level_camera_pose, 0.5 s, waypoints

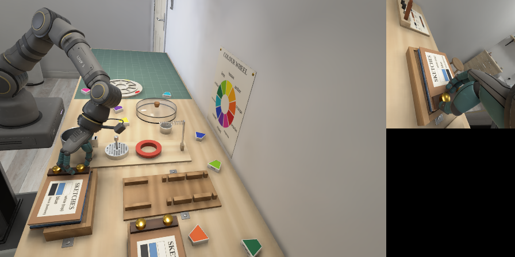R -260 472 473, 1 100 0, -68 0 -73, 30, tips 13 18 104, 20 61 105, 5 61 105. Base. Camera 1350, 7 54 84, 99 -13 0
R435618368501600500432500427030t500500500i500500500m500500500 B500500500

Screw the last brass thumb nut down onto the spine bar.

R435618369500600500549500413030
